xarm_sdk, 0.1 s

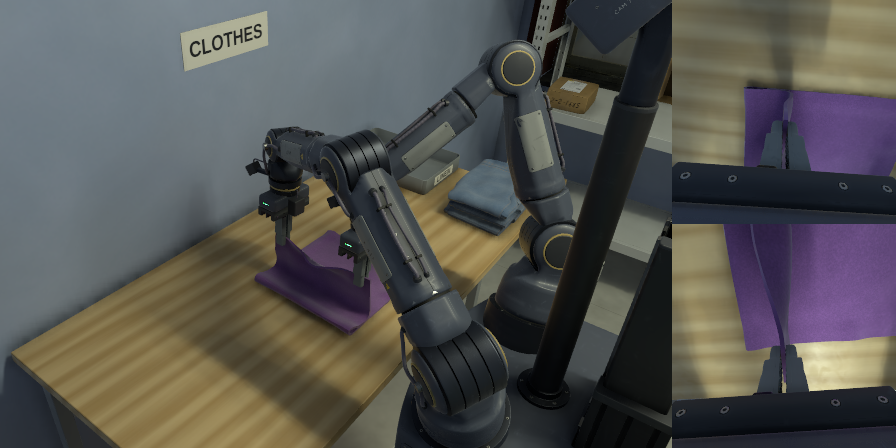R 362 1 97, 0 6 -100, -4 -100 -6, 4. L 578 -9 99, 0 7 -100, -4 -100 -7, 4. Base. Camera -135 801 842, 48 -68 -55, -80 -59 3
right.set_servo_cartesian([362.3, 0.6, 97.2, -176.3, 0.1, -2.4])
right.set_gripper_position(32)
left.set_servo_cartesian([577.6, -8.8, 98.5, -176.2, 0.0, -2.2])
left.set_gripper_position(28)
base.move(0.0, 0.0, 0.0)

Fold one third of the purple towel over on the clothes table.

right.set_servo_cartesian([363.0, 21.6, 107.6, -176.3, 0.1, -2.4])
right.set_gripper_position(49)
left.set_servo_cartesian([578.3, 12.2, 108.7, -176.1, 0.1, -2.2])
left.set_gripper_position(43)
base.move(0.0, 0.3, 0.0)
